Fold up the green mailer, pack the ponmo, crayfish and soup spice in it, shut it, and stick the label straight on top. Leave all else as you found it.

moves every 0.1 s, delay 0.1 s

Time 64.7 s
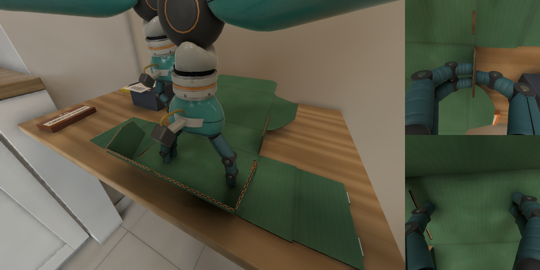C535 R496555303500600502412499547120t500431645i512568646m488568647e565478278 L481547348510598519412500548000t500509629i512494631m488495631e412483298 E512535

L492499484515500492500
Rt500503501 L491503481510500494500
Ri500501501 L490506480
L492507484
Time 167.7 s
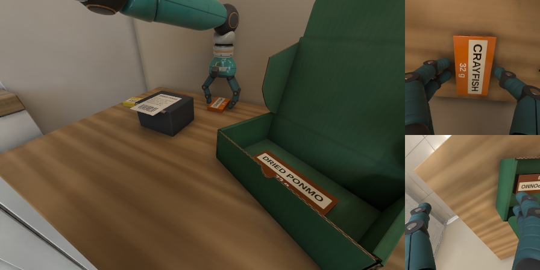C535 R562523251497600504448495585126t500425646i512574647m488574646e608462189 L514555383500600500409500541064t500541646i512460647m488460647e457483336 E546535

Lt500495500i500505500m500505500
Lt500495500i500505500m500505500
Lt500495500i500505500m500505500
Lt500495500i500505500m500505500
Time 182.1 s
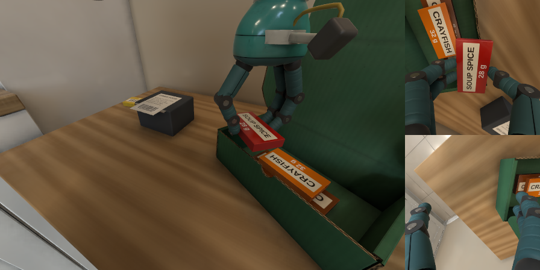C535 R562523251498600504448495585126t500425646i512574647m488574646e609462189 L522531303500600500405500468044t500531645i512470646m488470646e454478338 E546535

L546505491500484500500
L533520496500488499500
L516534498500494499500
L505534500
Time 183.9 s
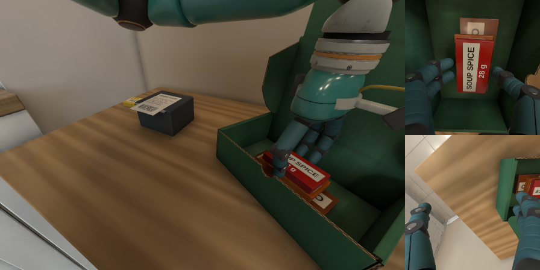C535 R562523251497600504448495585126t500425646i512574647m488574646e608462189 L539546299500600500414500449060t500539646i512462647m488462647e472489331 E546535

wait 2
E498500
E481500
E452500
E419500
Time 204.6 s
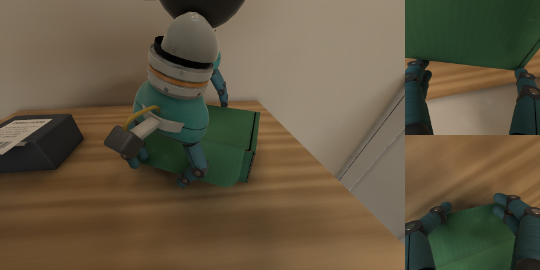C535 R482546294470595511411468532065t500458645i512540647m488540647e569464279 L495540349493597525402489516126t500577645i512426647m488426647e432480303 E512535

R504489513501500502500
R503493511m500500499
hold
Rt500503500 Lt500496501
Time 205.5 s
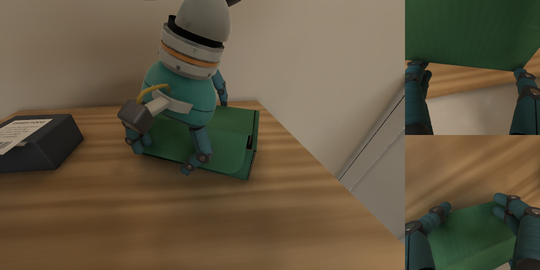C535 R484541299466594511412465531066t500458646i512540647m488541646e574461278 L495540350493597525402489514126t500575645i512426647m488426647e432480303 E512535

R506483517503494499500
R505481516502494499500
R505482516502495500500 Lt500495502
R503488511501497500500
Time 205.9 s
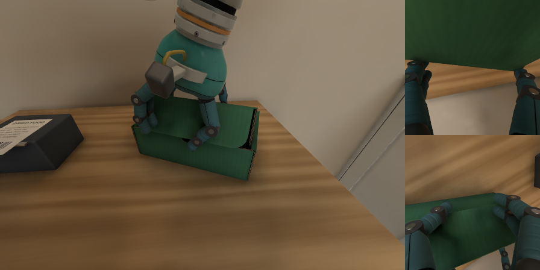C535 R486534305466593511409464523064t500460646i512540647m488540646e576458277 L495540350493597525402489515126t500576645i512426647m488426647e432480302 E512535

R501495505t500501500 Li500501500
hold
Lt500494502
R500499502501500499500
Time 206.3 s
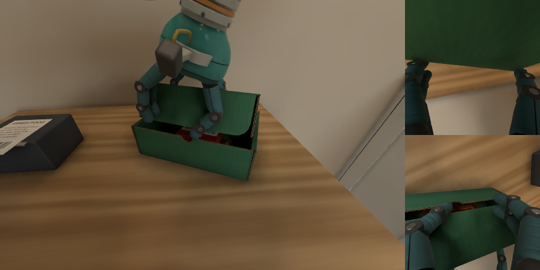C535 R487532307466593511409464521064t500460646i512540647m488540646e576458277 L495540350493597525402489515126t500576645i512426646m488426647e432480302 E512535

R500498504498502495500
R500496505495505490500
R500497504495505488500t500500501
R500499503495504487500t500499500e471489504
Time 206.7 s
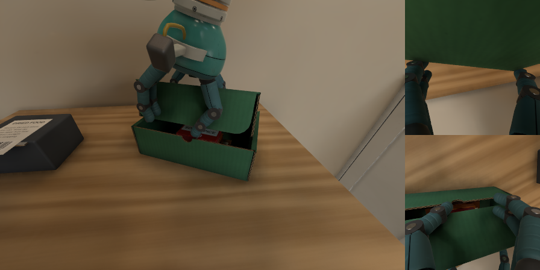C535 R487532308473596508408472526063t500460646i512540647m488540646e571456278 L495540350493597525402489515126t500575645i512426646m488426647e432480302 E512535

R499503502495503486500 L501502498
R498507500496502486500 Li500502501
R498511498497501489500
R499513497498500493500
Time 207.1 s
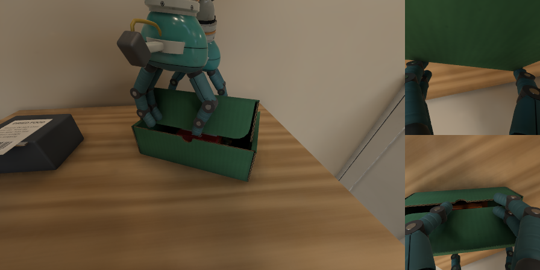C535 R487533307493600502405493531064t500459646i512540647m488540646e558454280 L495540350493597525402489515126t500575645i512425646m488426647e432480302 E512535

R500509498499500496500m500499501
R500503500 Li500502501
hold
hold
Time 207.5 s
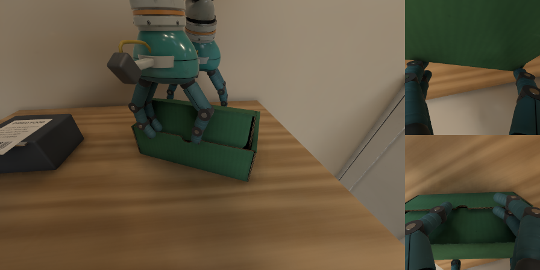C535 R486537306500600500405500530064t500459646i512540647m488540647e553456280 L495540349493597525402489515126t500575645i512426646m488426647e432480302 E512535

R499493494 L499495506499501498500i500502501
R498483488500501500500m500499500 L496487513498502497500
R499468491 L489481520498505494500t500497502
R502461497e506475496 L482481523497507492500t500503499i500499500
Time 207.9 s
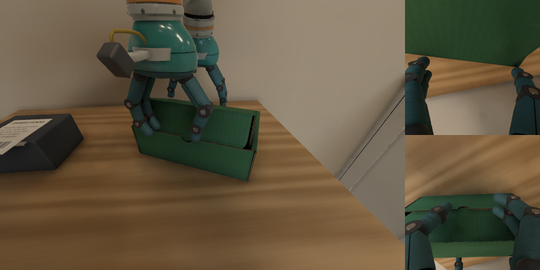C535 R486532303500600501405500531064t500459646i512540647m488540647e555451279 L494536353497597523402492518126t500571647i512427647m488426647e430478303 E512535

R508470511m500501500 L477485520497505493500t500504498
R514486525499501500500 L474488514498503496500t500504498e480491498
R519496535 L473490510499501498500
R518503536 L473490508
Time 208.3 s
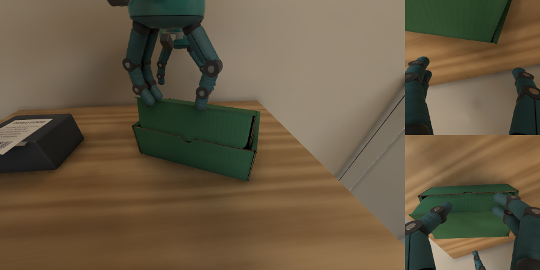C535 R490521310500600500405500532064t500459646i512540647m488540647e557447279 L484529361506598520403501524126t500574646i512426647m488426647e421474302 E512535

R511514522 L472493503
R503523506 L473493500
R499527496e499511502 L475494498
R499528494e498510501 L477496496
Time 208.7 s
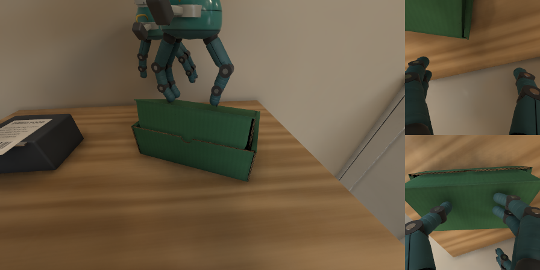C535 R494527318499600500405500532064t500459646i512540646m488540647e557453280 L472526362507598520403502524126t500575645i512426647m488426647e412473299 E512535

R499526495 L479497495
R499521497 L482496495
R499514497 L490500496
L497500499
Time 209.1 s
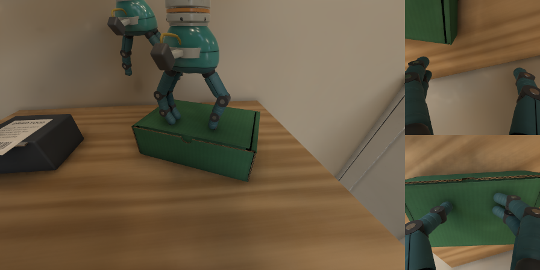C535 R494537316499600500405499532064t500459646i512540646m488540647e556457280 L463524360507598520403502524126t500575645i512426647m488426647e405472297 E512535

hold
Rm500501500 L500500501
R502500499t500495500i500504500m500505500 Lt500495500i500504500m500504500
R509485498501499499500t500485500i500512500m500515500 L499498500t500488500i500512500m500512500
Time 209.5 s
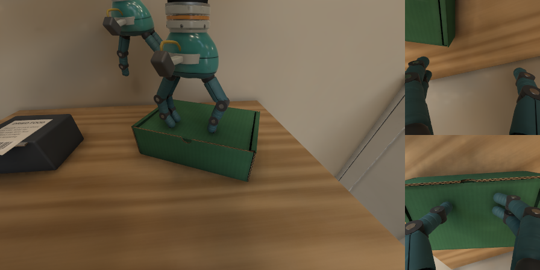C535 R494538316499600501405499532064t500459646i512540647m488540646e557457280 L463524360507598520403502524126t500575645i512426647m488426647e405472297 E512535

R518469498503499498500t500477499i500520500m500526499 L498497499t500488500m500511500
R531464497506500498500t500474499i500525500m500526499 L496494498t500490500i500509499m500510500
R541471495507500497500t500480500i500518501m500516501e538469489 L495494497t500493500i500509499m500511500
R545475495508500497500t500490501i500510500m500508501 L495494497t500495500i500510500m500511500
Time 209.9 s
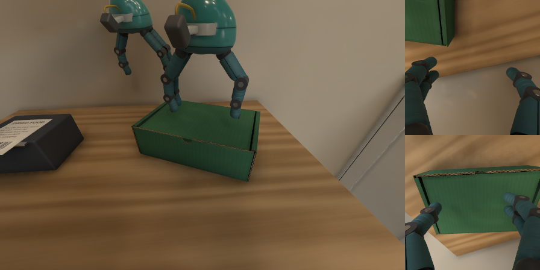C535 R502527315501600506405499532107t500438645i512559647m488563646e565449278 L462523359507598520403502524106t500562646i512439647m488439647e404471296 E512535

R541477495508500497500t500497501i500508499m500505500 L495494497t500495500i500511500m500511500
R526485497t500496499 Lt500494500i500511500m500511500
R508495499501500499500t500498499 L499499499t500493500i500511500m500511500
Lt500492500i500511500m500511500
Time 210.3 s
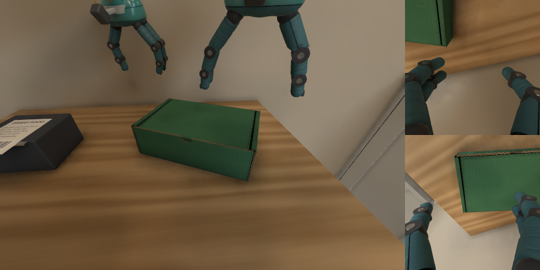C535 R518518314505598517405499531126t500426646i512573647m488573647e580439272 L460520358507598520403502524086t500555646i512451647m488452647e402470296 E512535

Lt500492500i500512500m500511500
R500500500 Lt500491500i500512500m500512500
Lt500491500i500512500m500512500
Lt500491500i500512500m500512500
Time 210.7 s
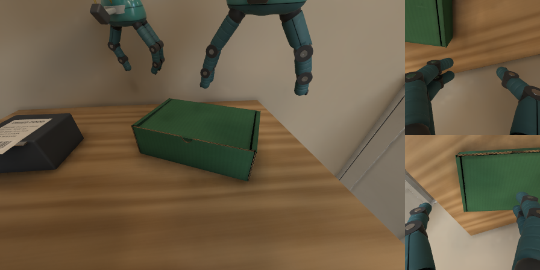C535 R518517313505598517405500531126t500425645i512574646m488573646e580439272 L460520358507598520403502524060t500544646i512466647m488467647e402470296 E512535

R500500500 Lt500489500i500506500m500506500
Lt500488500i500506500m500505500
Lt500488500
Lt500498499i500504499m500504499
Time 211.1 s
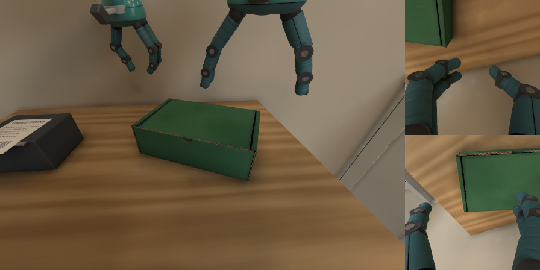C535 R518517313505598517405500531126t500425645i512574646m488573646e580439272 L460520358507598520403502524041t500533646i512475647m488475647e402470296 E512535

Lt500495498i500506498m500506498
Lt500497499i500501499m500501499 B496499505
Lt500493499i500503499m500503499 B486496518
Lt500491498i500504499m500504499 B472492535
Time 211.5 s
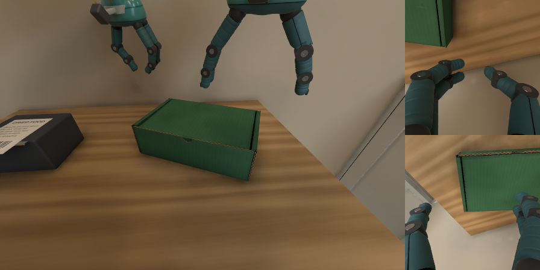C535 R518518313505599516405500531126t500425645i512574646m488573646e580439271 L460521358507598519403502524028t500525645i512480646m488480646e401470293 E512535

Lt500491498i500506499m500506499 B460488550
Lt500502501i500496501m500496501 B452485559
B451485562
B455486557
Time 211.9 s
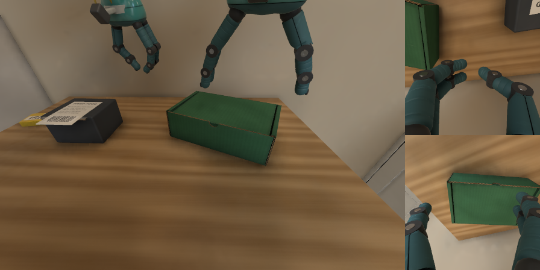C535 R518517313505599516405500531126t500425645i512574646m488573646e581439272 L460520358507598520403502524018t500518643i512483645m488483645e402470296 E512535

B465489545
B478493529
B492498511
R501502504
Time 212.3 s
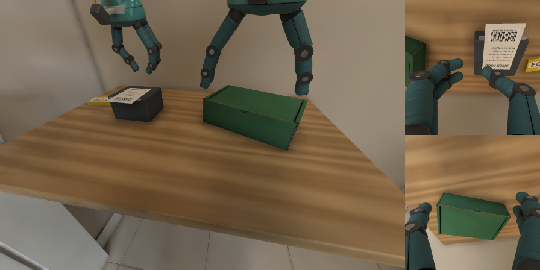C535 R518517313505598517405500531126t500425645i512574646m488573646e580439273 L460520358507598520403502524028t500523645i512478646m488478646e402470297 E512535

hold
hold
hold
hold
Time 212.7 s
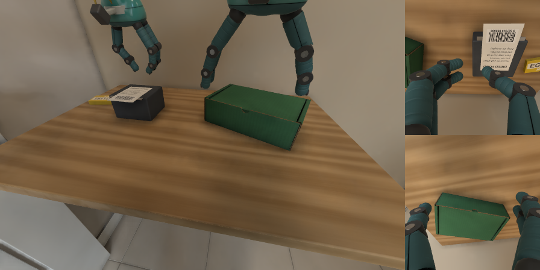C535 R518518313505599516405500531126t500425645i512574646m488573646e580439272 L460520358507598519403502524029t500523645i512477646m488478646e402470295 E512535

hold
hold
hold
hold
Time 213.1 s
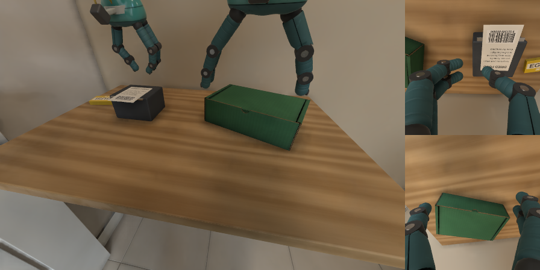C535 R518517313505599516405500531126t500425645i512574646m488573646e580439272 L460520358507598520403502524029t500523645i512477646m488478646e402470296 E512535

L494500492502489494500
L489502485504477487500
L486502482505473484500
L486501482504474484500
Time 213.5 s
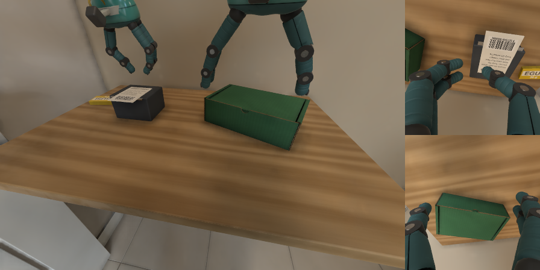C535 R518517313505599516405500531126t500425645i512574646m488573646e580439272 L458520355512596524401510508029t500523645i512477646m488477646e395471292 E512535

L487501482504474485500
L488502482504473485500
L488502482504473485500
L488502482504473485500
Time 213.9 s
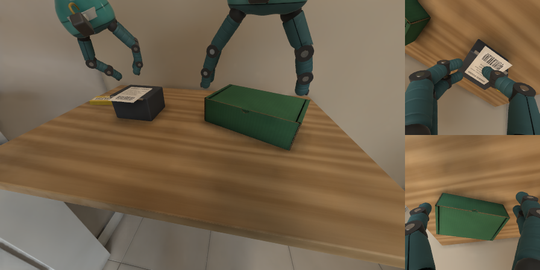C535 R518517313505599516405499531126t500425645i512574646m488573646e580439272 L452521348521590539411534471029t500523645i512477646m488477646e380472280 E512535

L488502482505474484500
L488502482505474484500
L488502482504473485500
L488502483504473485500
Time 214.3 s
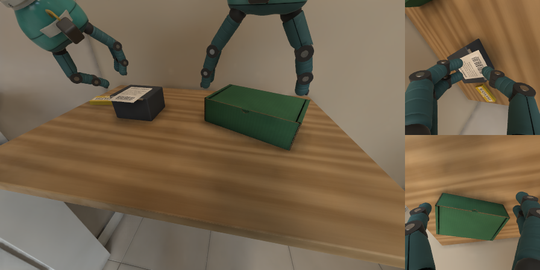C535 R518517313505599516405500531126t500425645i512574646m488573646e580439272 L447521340522581554439555443029t500523645i512477646m488477646e371471268 E512535

L489502484505474485500
L490506487506475485500
L494518498512483487500
L499528508517491491500e500540489
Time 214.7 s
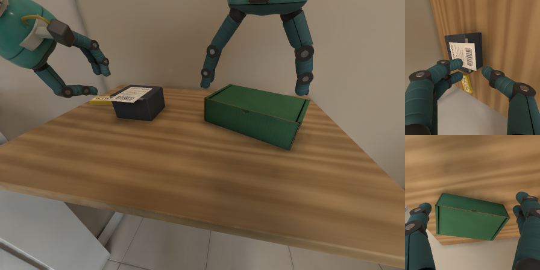C535 R518517313505599517405500531126t500425645i512574646m488573646e580439272 L442522333516571568478570432029t500523645i512477646m488477646e366473260 E512535

L501520507512496495500e501530492
L501506502
hold
L500501500
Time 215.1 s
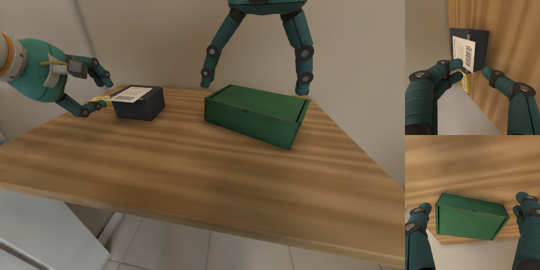C535 R518517313505598517405500531126t500425645i512574646m488573646e580439272 L441530336515558580490582443029t500523645i512477646m488477646e366484257 E512535

L500503503
L501515513
L503526522
L504521523
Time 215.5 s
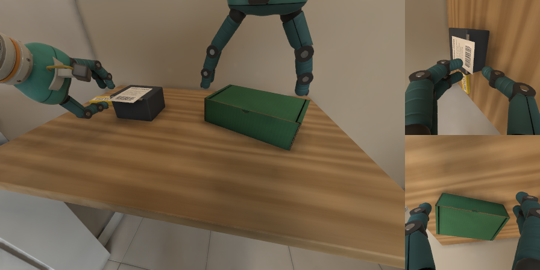C535 R518517313505598517405500531126t500425645i512574646m488573646e580439272 L442533338515558580490582443029t500523645i512477646m488477646e367487258 E512535

L503510520501500500500
L503504518
L503502516
L502500509
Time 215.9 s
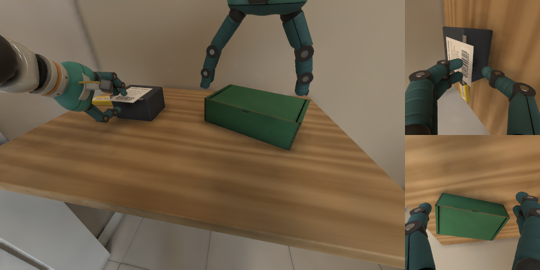C535 R518517313505598517405500531126t500425645i512574646m488573646e580439272 L443539347515557581490582444029t500523645i512477646m488477646e372494261 E512535

L501501503
hold
hold
Lt500497500i500503500m500504500
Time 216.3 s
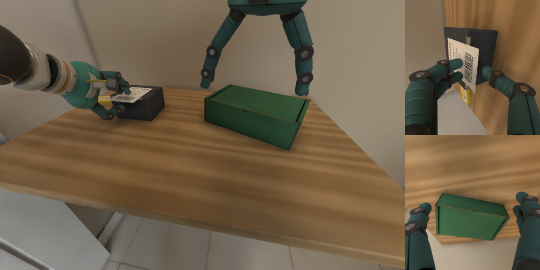C535 R518517313505598517405500531126t500425645i512574646m488573646e580439272 L444540350515557581489582444029t500523645i512477646m488477646e373495263 E512535

Lt500496500i500504500
Lm500505500
Lt500496500i500504500m500505500
Lt500496500i500504500m500504500
Lt500496500i500504500m500505500
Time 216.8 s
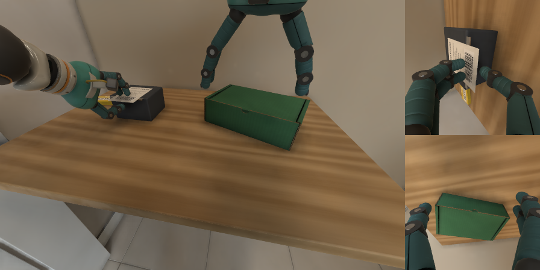C535 R518518313505599516405500531126t500425645i512574646m488573646e580439272 L444540350515557581490582444020t500519645i512481646m488482646e373495263 E512535

Lt500496500i500504500m500505500
Lt500496500i500504500m500505500
Lt500496500i500504500m500505500
Lt500496500i500504500m500505500
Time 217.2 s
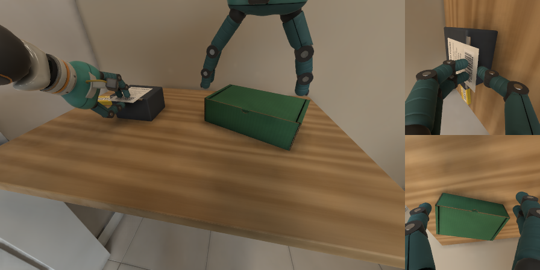C535 R518518313505599516405500531126t500425645i512574646m488573646e580439272 L443540350515557581490582444009t500514645i512487646m488489646e373495263 E512535

Lt500496500i500504500m500505500
Lt500496500i500504500m500505500
Lt500501500i500504500m500500499
L500500500i500504500m500499499
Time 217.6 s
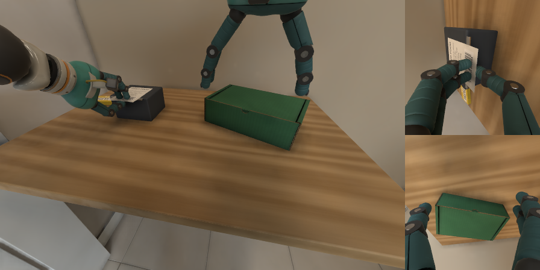C535 R518517313505598517405500531126t500425645i512574646m488573646e580439272 L443539350515557581489582444002t500511646i512491646m488492647e373495263 E512535

Li500505500
Lt500494498i500501499m500505499
Lt500489497i500503498m500508498
Lt500487495i500506497m500510497
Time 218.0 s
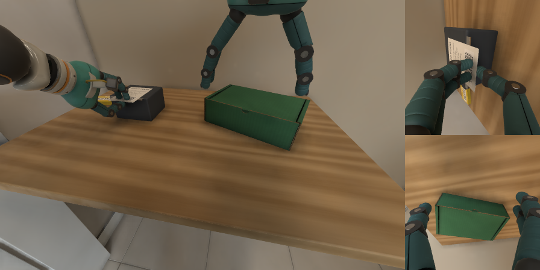C535 R518518313505598517405500531126t500425645i512574646m488573646e580439272 L443539350515557581490582444001t500510645i512492647m488492647e373495263 E512535

Li500508496
Lt500491496m500510496
Lm500510496
hold
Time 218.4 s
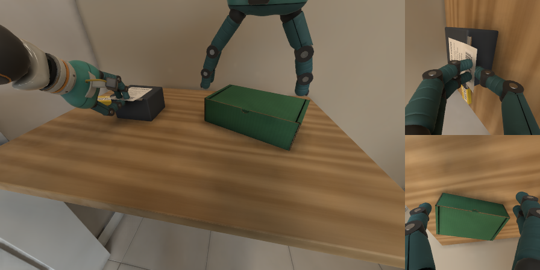C535 R518518313505599517405500531126t500425645i512574646m488573646e580439272 L443539350515557581489582444000t500509645i512493646m488492647e373495263 E512535

hold
L500494498501500499500
L499487496504500499500m500510496e495493497
L499482493506500499500
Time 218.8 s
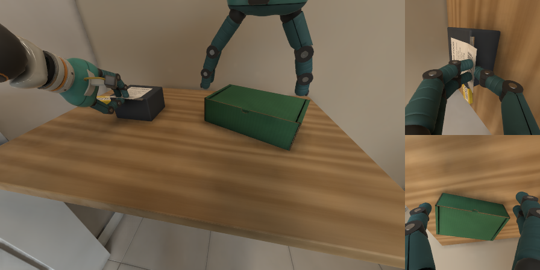C535 R518518313505599516405500531126t500425645i512574646m488573646e580439272 L443537349515555582490583446000t500508645i512493645m488493646e372494262 E512535

L498477491507500498500
L498475492509500498500
L498473492510500498500
R501501501 L500471492511500498500
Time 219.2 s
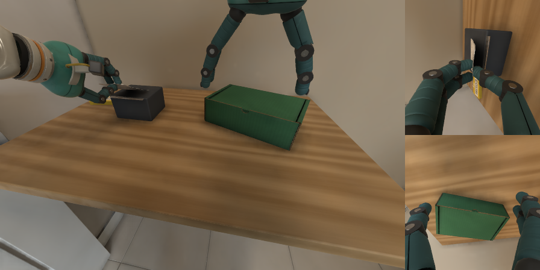C535 R518517313505598517405500531126t500425645i512574646m488573646e580439272 L443527346517545588492589456000t500507644i512494645m488495646e369491259 E512535

R504501501 L505470493511500498500
R512502504501502500500 L518479496508502498500e505507505
R521503507502504500500 L533488500505505499500e514516515
R528504509503504500500 L544496502503506500500e523524522
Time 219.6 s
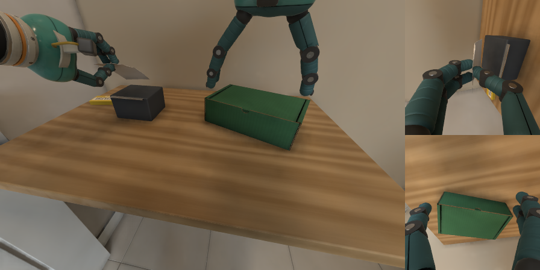C535 R523518315505598518406499534126t500425645i512574646m488573646e584439271 L451515344521531593493595469000t500507644i512494645m488495646e370494259 E512535

R530504510503504501500 L550500502502507500500e529526525
R531504510503505501500 L552502502501507499500e532524525
R531504510503505500500 L551502503500507500500
R531504511503505500500 L551501502500508500500
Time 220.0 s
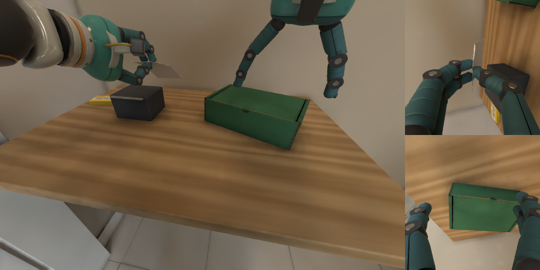C535 R535520319506597521408497540126t500425645i512574646m488573646e591440268 L470516345529530591491595472000t500507644i512494645m488495646e380503267 E512535

R531505511502505500500 L551503502500508500500
R532504511503505500500 L551502503501507500500e536512521
R532504510503505500500 L550501503501507499500e536509520
R531505510503505501500 L550502502501507499500e536507517
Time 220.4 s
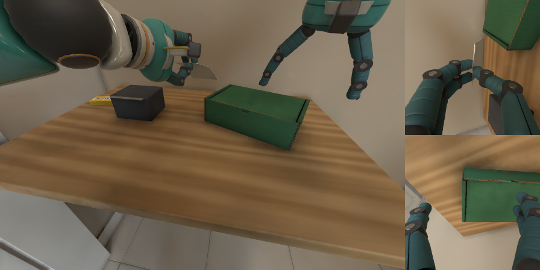C535 R551522325507596525412494547126t500425645i512574646m488573646e600442263 L496517346540529587488596474000t500507644i512494645m488495646e400510279 E512535

R530504511503505501500 L551502502500507500500
R531503511503505500500 L551501502500508500500
R531505510503505500500 L550503502500508500500t500494497i500506498m500509496
R531504510503505500500e510502492 L551502503501507499500e538500512
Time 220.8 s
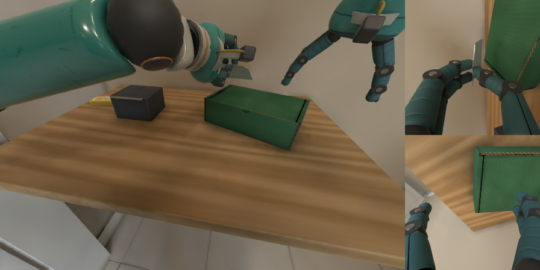C535 R564524330508595529416491554126t500425645i512574646m488573646e606445259 L519518347550529582485596476000t500507644i512494646m488495646e417513286 E512535

R529503509503504500500e509501493 L548501503501507499500
R518502506502503500500 L529501501
hold
hold
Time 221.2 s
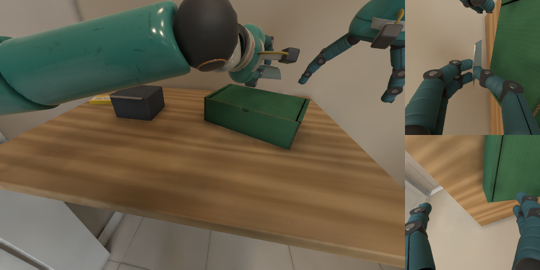C535 R573524332510595531419489557126t500425645i512574646m488573646e608445257 L533518348555527579485596477000t500508644i512494646m488496646e427512289 E512535

hold
hold
hold
R499501500
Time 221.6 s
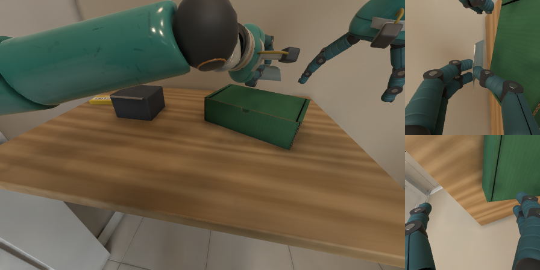C535 R572524332510594531419490557126t500425645i512574646m488573646e608445257 L532518348555527579485596477000t500508644i512494646m488496646e427512289 E512535

hold
L500500500
R500500501
hold
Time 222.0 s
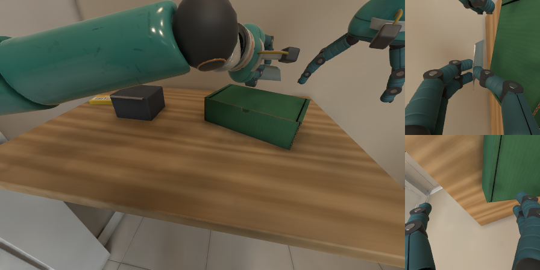C535 R572524333510594531419490557126t500425645i512574646m488573646e608445257 L532518348555527579485596477000t500508644i512494646m488496646e427512289 E512535

hold
L499510498497500502500
L498520496494500505500
L496523495491500507500
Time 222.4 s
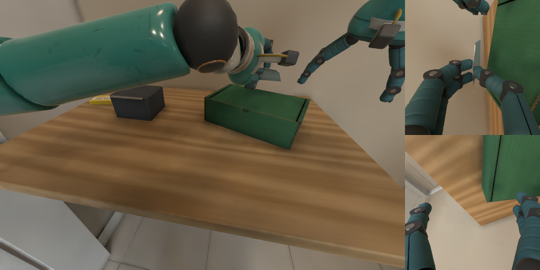C535 R572524333510594531419490557126t500425645i512574646m488573646e608445257 L532521347554531578483595474000t500508644i512494646m488496646e427512289 E512535

R499501502499500501500 L496521495490500508500
R490503511497499502500 L496518496490500507500
R481506521494499504500 L497514497491500506500
R475510526493499503500 L498511498491500506500
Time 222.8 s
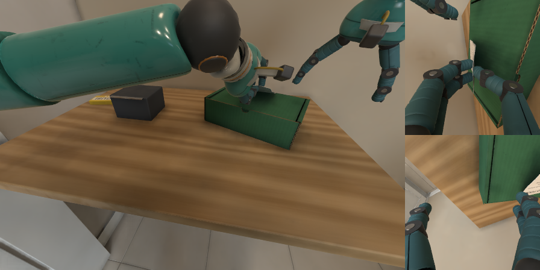C535 R569525336507596528418490557126t500425645i512574646m488573646e606446259 L530530345550547572473588461000t500508644i512494646m488496646e428510290 E512535

R473514526494499501500 L499508498491501506500e505487508
R473520522496500499500 L499506498492500506500e504487507
R476524518499500498500 L499504499494500505500
R486525510500500498500 L500503499
